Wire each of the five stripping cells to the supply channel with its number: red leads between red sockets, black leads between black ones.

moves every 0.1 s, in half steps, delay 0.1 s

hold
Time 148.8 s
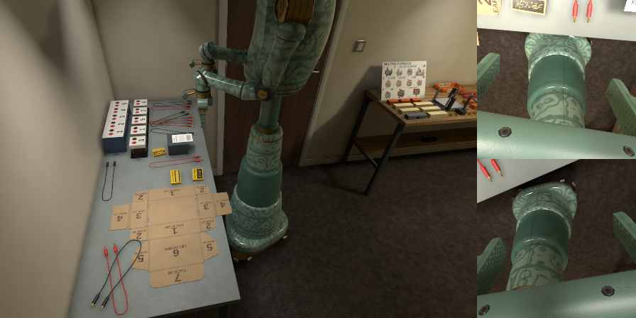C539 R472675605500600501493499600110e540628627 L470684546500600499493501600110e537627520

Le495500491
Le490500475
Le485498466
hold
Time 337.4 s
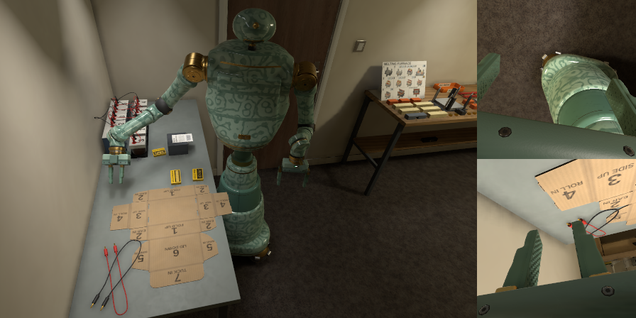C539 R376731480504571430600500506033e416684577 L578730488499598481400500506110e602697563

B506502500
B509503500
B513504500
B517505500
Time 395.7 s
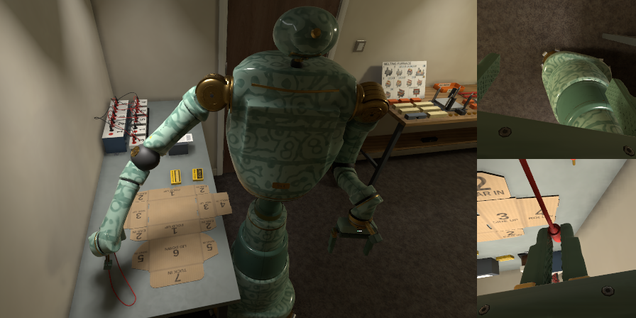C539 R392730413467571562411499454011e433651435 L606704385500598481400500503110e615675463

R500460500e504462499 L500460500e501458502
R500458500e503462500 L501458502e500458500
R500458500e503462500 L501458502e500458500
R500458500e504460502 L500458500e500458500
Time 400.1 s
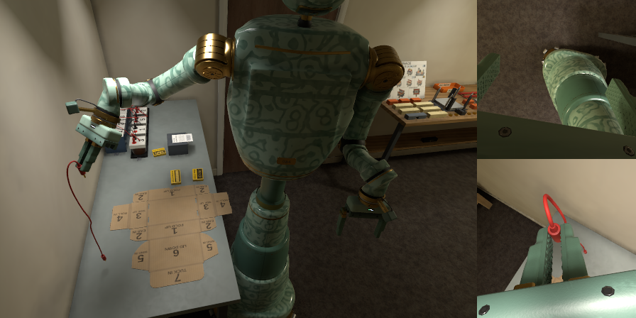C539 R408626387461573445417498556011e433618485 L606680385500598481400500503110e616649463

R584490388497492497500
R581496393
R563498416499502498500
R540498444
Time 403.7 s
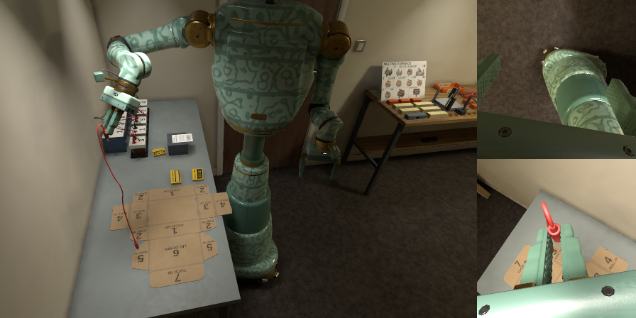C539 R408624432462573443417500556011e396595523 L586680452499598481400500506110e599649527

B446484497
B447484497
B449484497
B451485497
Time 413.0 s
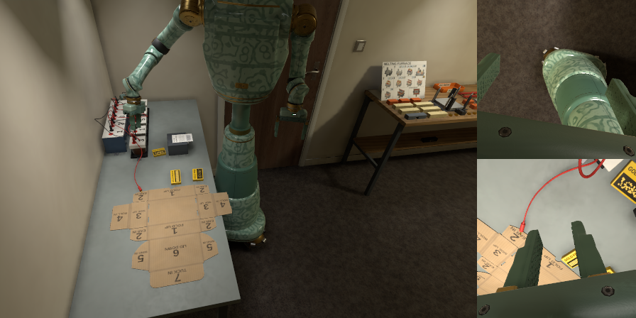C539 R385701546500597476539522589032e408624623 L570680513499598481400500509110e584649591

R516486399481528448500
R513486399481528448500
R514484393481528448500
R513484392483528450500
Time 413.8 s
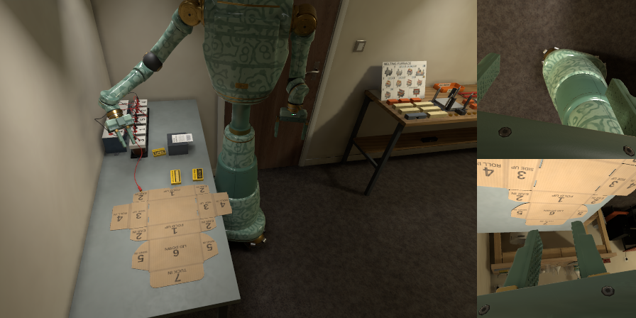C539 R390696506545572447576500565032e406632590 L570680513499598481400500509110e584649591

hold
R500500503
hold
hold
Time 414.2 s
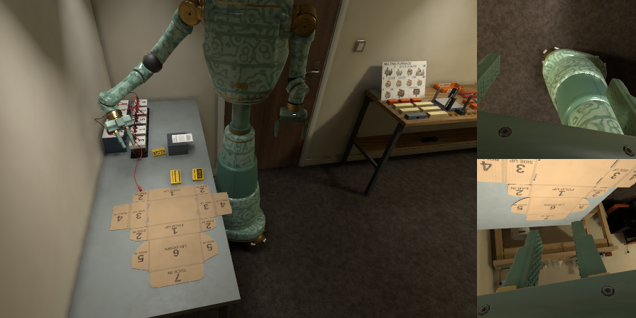C539 R391696504546570446577500564032e406633589 L570680513499598481400500509110e584649591

R500502500 L500502500
R500510500e500510500 L500510500e500510500
R500520500e495518504 L501520502e500522500
R501532502e491528505 L501532502e497534500
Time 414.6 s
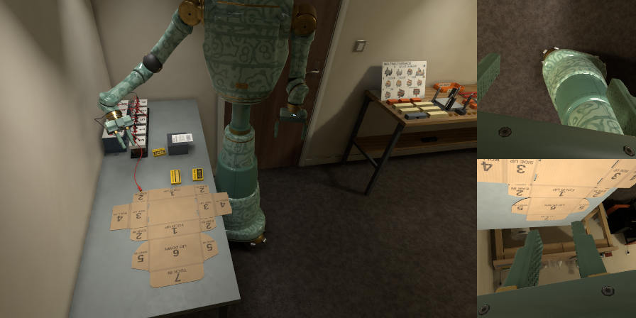C539 R390697504545570446577500564032e406633589 L570681513499598481400500509110e585650591

R498542501e493534503 L500542500e500540500
R500550500e494540499 L500550500e506542501
R500552500e495540497 L500552500e507542502
R500546500e494538499 L500546500e503542500
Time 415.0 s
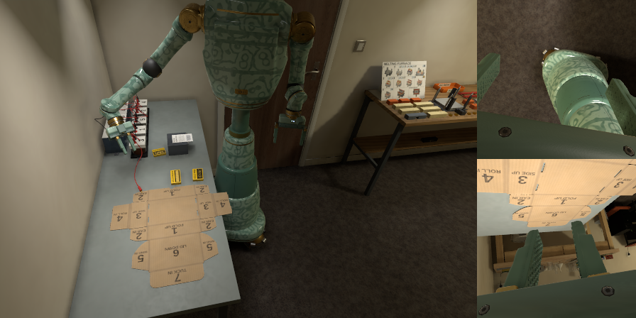C539 R390706504546570446577500564032e405640589 L570690513499598481400500509110e585658591

R500544500e496540501 L500546500e501542502
R501542502e497540503 L501542502e500544500
R500542500e497540503 L501542502e500544500
R500542500e496540501 L500542500e499544498
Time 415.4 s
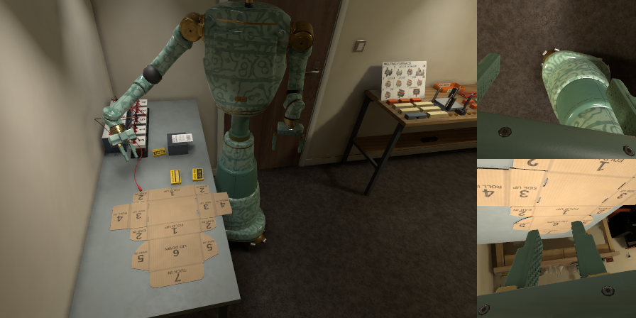C539 R391715504546570446577500564032e404649589 L570700513499598481400500509110e586667592

R500544500e496540501 L500544500e500544500
R500544500e496540501 L500544500e500544500
R500544500e496540501 L501544502e500544500
R500542500e497540503 L501542502e500544500
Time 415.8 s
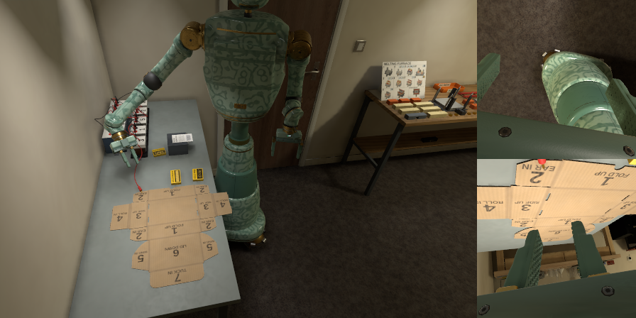C539 R391725504546570446577500564032e403657589 L570709513499598481400500509110e586676592

R498544501e497540503 L500544500e502544499
R500542500e495540504 L502542499e499544498
R501544502e496540501 L502544499e499544498
R501544502e496540501 L500544500e500542500
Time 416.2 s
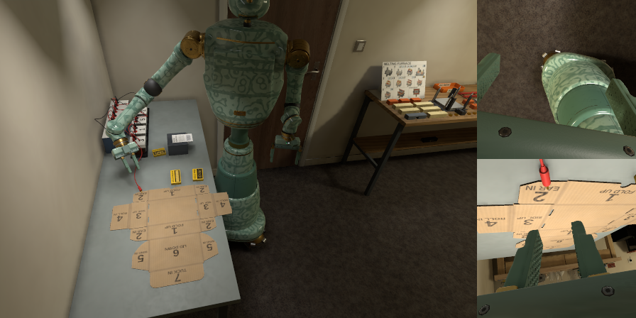C539 R390734504545570446577500564032e402666589 L570718513499598481400500509110e586686592

R500542500e496538501 L498544501e500542500
R500538500e493536503 L500538500e499542498
R500532500e491532508 L500530500e495542497
R500522500e489524509 L500520500e493536498
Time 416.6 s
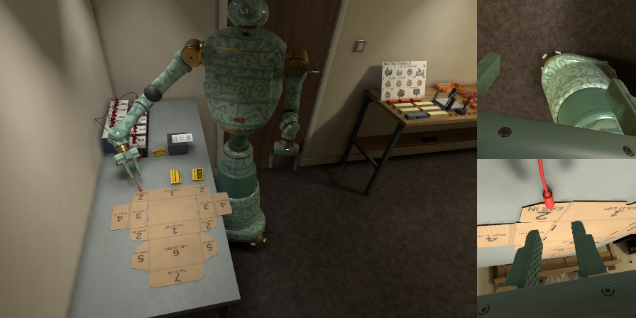C539 R390743504546570446577500564032e401674589 L570727513499598481400500509110e586694592

R500508500e491510505 L500510500
hold
hold
hold
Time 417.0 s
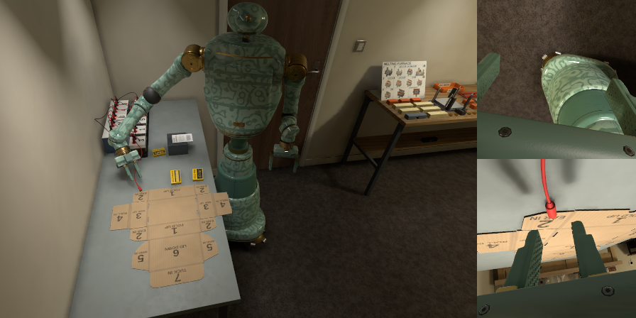C539 R390746504546570446577500564032e399677591 L570730513499598481400500509110e585699591

hold
R510516484500508500490
R520530468501514502500
R522540464501514502500
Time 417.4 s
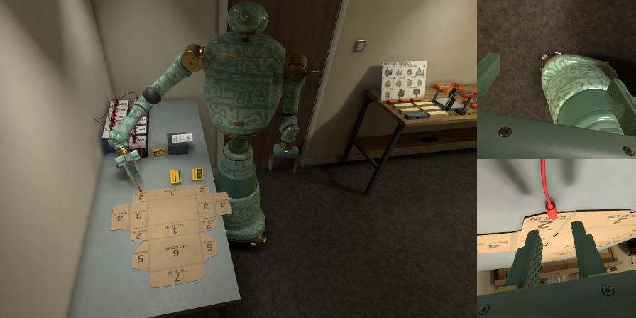C539 R391747503545570445578500563022e400677590 L570730513499598481400500509110e585699591

R517542473500510500500
R509534485500506500500
R502522496
R500510500
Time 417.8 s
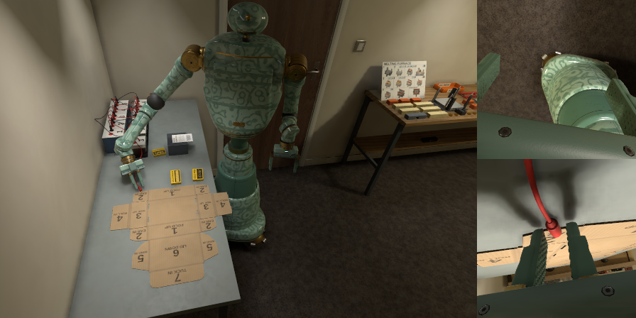C539 R395755497540571442582500557022e405682585 L570730513499598481400500509110e585699591

hold
L500500500
hold
R501504502500500500479
hold
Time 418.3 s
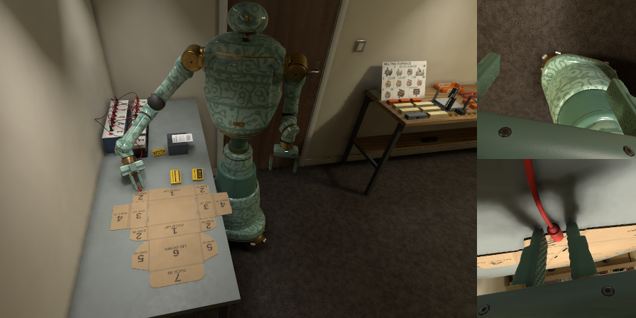C539 R395756497540571441583500556021e405682584 L570730513499598481400500509110e585699591

R501502502
hold
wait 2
R498472504503498503500
R492438512503496507500
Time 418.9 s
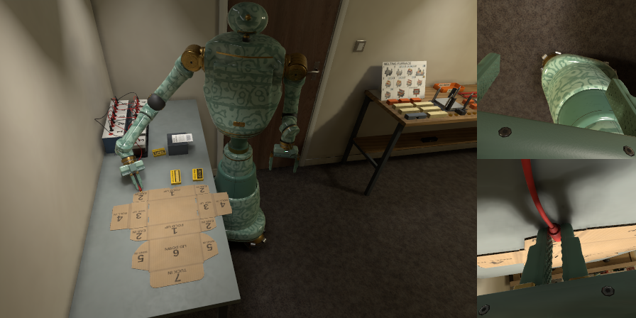C539 R394756497540570441583500556011e405683584 L570730513499598481400500509110e585699591

R477410529511490520500
R465402549520482530500
R458398560529476539500
R456402564533472540500e427364518
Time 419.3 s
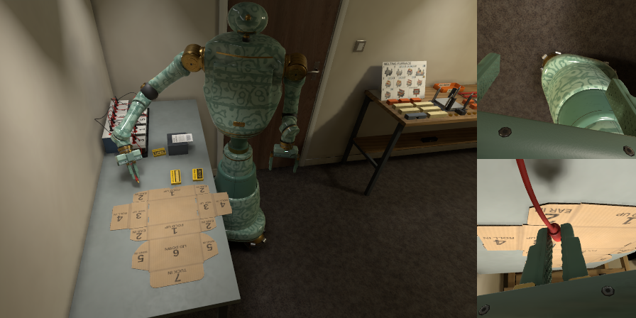C539 R390740503533580449579507562011e393669595 L570730513499598481400500509110e585699591

R455404565535472544500e441362504
R456406564535472544500e460380501
R458402562534470542500e480424511
R454400563534468542500e496468524
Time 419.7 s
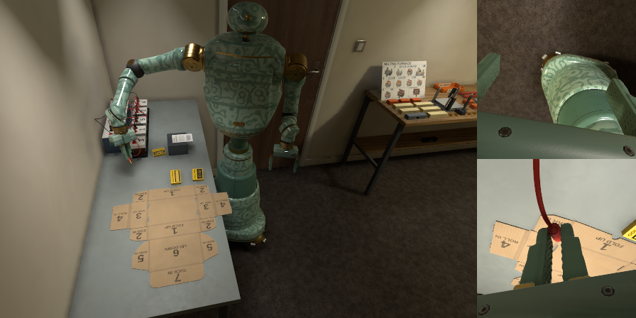C539 R381720516512596474562513578011e381642598 L570730513499598481400500509110e585699591

R444404571530468543500
R438412579524468542500
R430442595520470540500e533548569
R425472604516472539500e548564582
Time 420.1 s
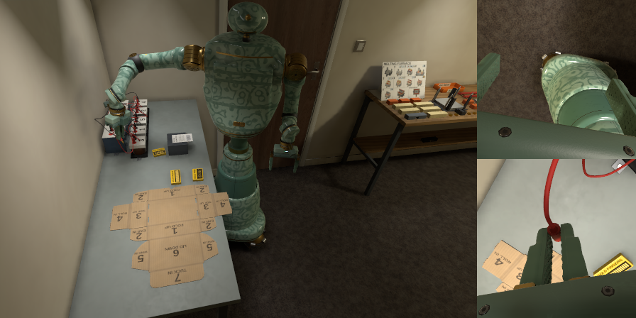C539 R370700530486599493539512591011e382641606 L570730513499598481400500509110e585699591

R423490609510474538500
R423492611507474538500e581578584
R421492613509474539500e591578578
R426498609511476540500
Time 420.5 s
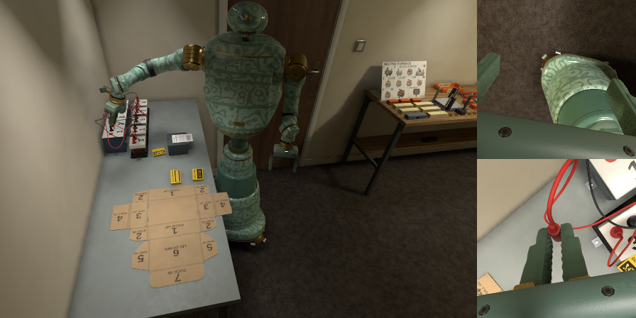C539 R355695552461592495517512598011e395655623 L570730513499598481400500509110e585699591

R436524598516476541500
R449554583518476542500e589546546
R469588554516480536500e582556521
R487608526512486524500
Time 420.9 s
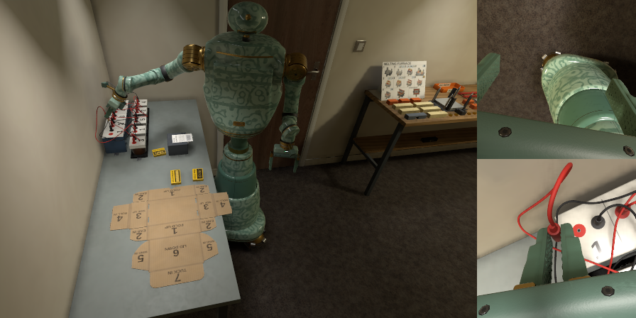C539 R341700571438578495497504600011e413666636 L570730513499598481400500509110e585699591

R499596508506494513500
R503566503
R501534502
R501512502
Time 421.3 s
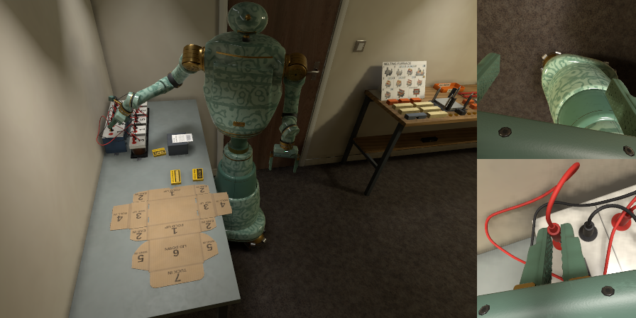C539 R339718575429571495491498600011e422674635 L570730513499598481400500509110e585699591

hold
hold
R500506500
R497514500
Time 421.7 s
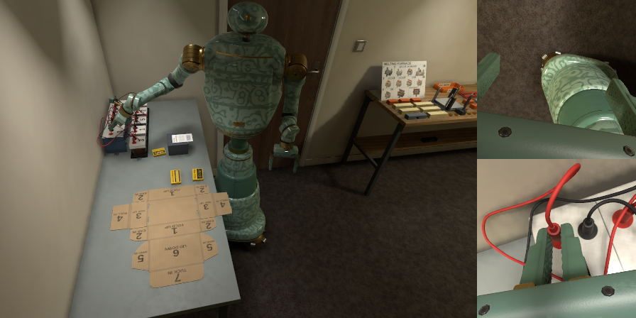C539 R339720575430571495491499600011e422674635 L570730513499598481400500509110e585699591

R497514500
R500512500
R500510500
R501510502
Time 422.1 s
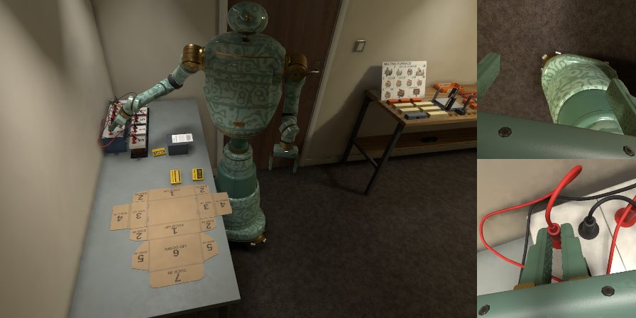C539 R339722575429571494491499600011e422675634 L570730513499598481400500509110e585699591

R501510502
hold
hold
hold
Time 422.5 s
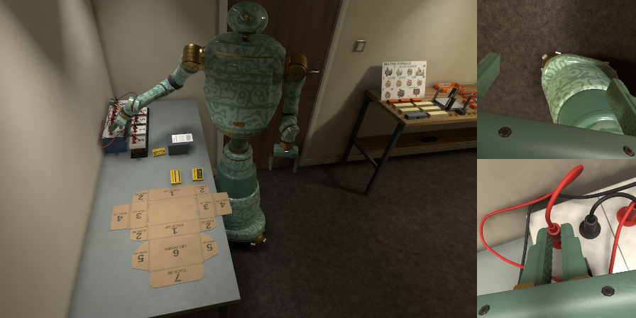C539 R339724574429570494491499600011e423676634 L570730513499598481400500509110e585699591

R501516502
R501528502
R501532502
R501534502
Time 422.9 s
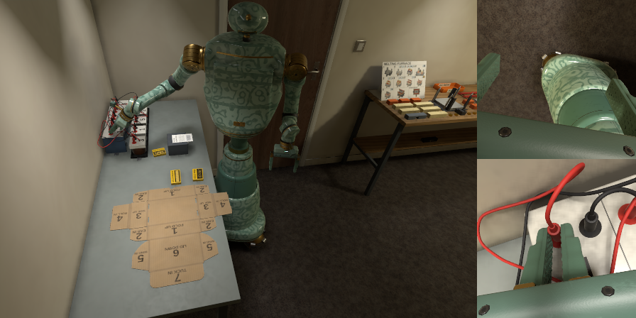C539 R339726574428570494491499600011e423676633 L571730513499598481400500509110e585699591

R501528502
R501526502e493496501
R501518502
R503510503
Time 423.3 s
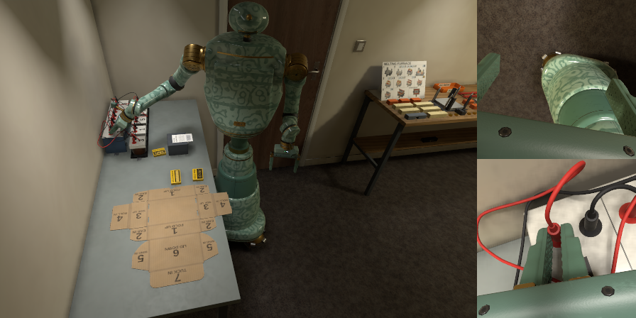C539 R339726574427568494491499600011e423677633 L571730514499598481400500509110e585699591

R503504503
R503500503
hold
hold
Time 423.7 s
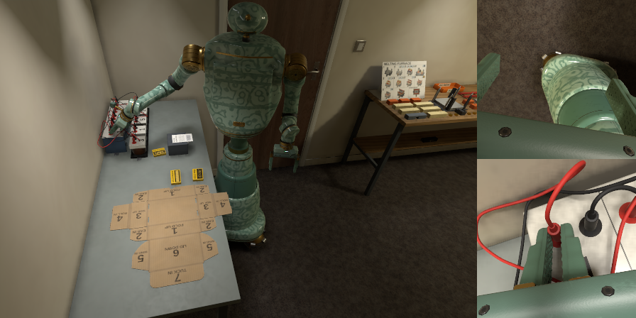C539 R339726574429570494491499600011e423676633 L570730513499598481400500509110e585699591

R503500500
Re526530481
R502498499e556562457
Re568574437
R502498499500498500500e566570426
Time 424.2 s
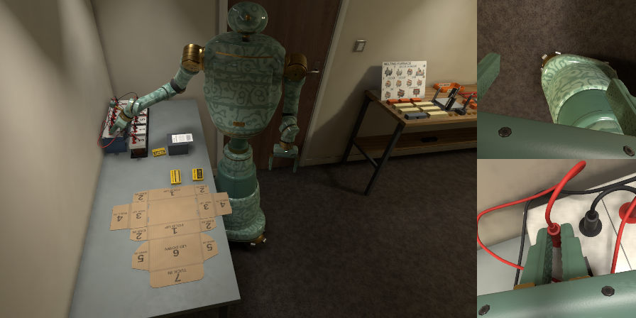C539 R339726575429571495491499600011e428682629 L570730513499598481400500509110e585699591

Re561562417
R500498497e554552408
Re546544401
R502496496e539534396
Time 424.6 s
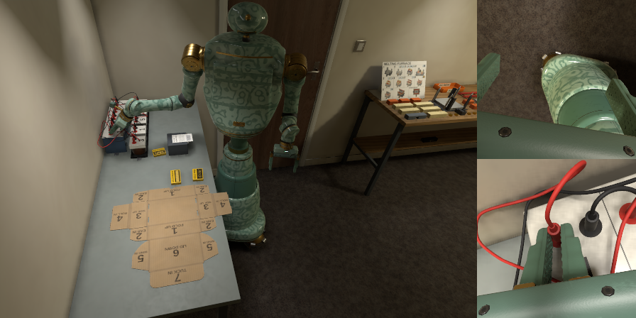C539 R339726575430571495490498600011e441695613 L570730513499598481400500509110e585699591

R501496494e533526391
Re526516386
R499496496e518506385
R499494496e511496386
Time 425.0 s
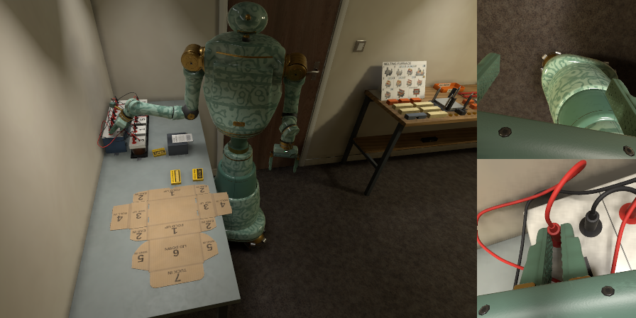C539 R339727575430571495491498600011e448701591 L570730514499598481400500509110e585699591

Re503488387
R498494494e496480387
Re487470392
R498492494e480462395
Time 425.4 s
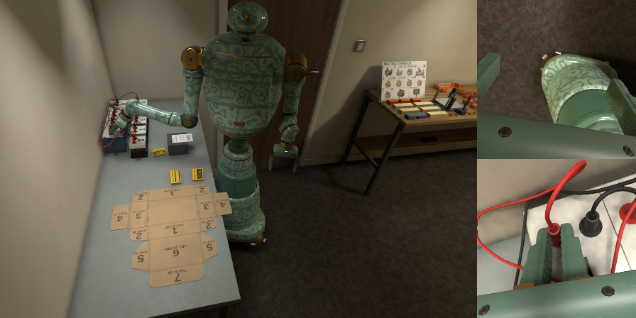C539 R339727575430572495491497600011e449698568 L570730514499598481400500509110e585699591

R496492495497498503521e473454401
R498494494e479464432
hold
hold
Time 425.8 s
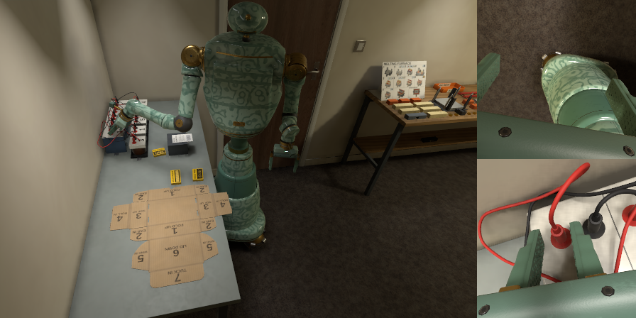C539 R339727574430571494490498599032e444691549 L570730513499598481400500509110e585699591

R500498503500502500500
R518484503
R541466503498500501500
R564446515498498501500
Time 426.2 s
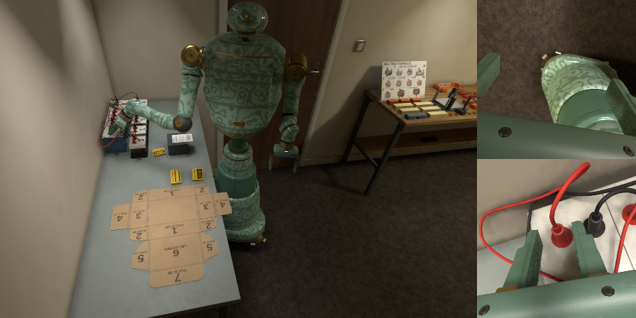C539 R340725575430571495491498600032e445690548 L570730513499598481400500509110e585699591

R578434530500496500500
R579430547500494497500
R574432563499494496500
R570444574499492496500e480506511
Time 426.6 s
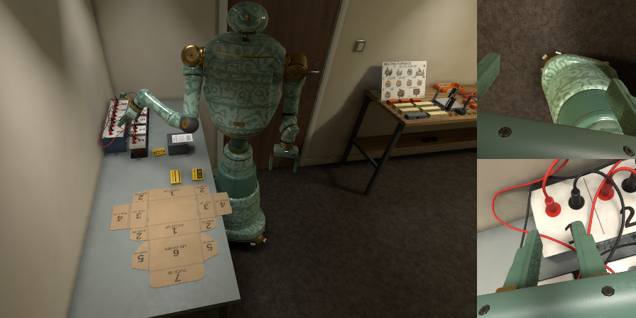C539 R356713580430571493488499599032e453689545 L570730513499598481400500509110e585699591

R570456583502492496500e466510522
R567478592502494496500
R563500601499494496500
R562516605499494496500e503538590
